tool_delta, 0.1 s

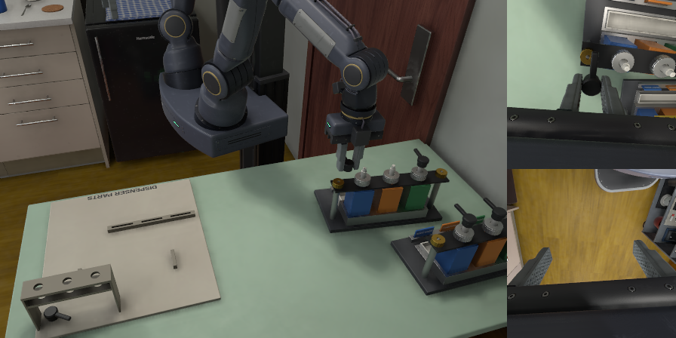R -461 471 1425, 0 100 0, 47 0 -88, 110. L 212 583 757, 0 100 -1, 98 0 19, 24. Base. Camera 775, 0 62 78, 100 -1 0

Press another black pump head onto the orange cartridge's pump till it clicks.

R500500500 L506555489500500501476 B500500500
